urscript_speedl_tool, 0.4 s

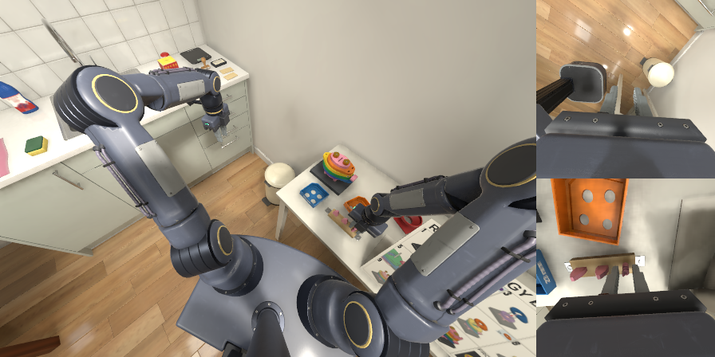R 345 702 208, 0 100 -1, 65 0 -76, 23. L -189 529 539, 0 100 0, 37 0 93, 29. Base. Camera 748, 0 85 53, 100 0 0

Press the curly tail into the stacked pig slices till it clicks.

speedl(in_tool([0.000, -0.001, 0.030, 0.00, 0.00, 0.00]), a=5) # right
rq_move(201) # right
speedl(in_tool([0.000, 0.000, 0.000, 0.00, 0.00, 0.00]), a=5) # left
rq_move(189) # left
set_base([0.000, 0.000, 0.000])
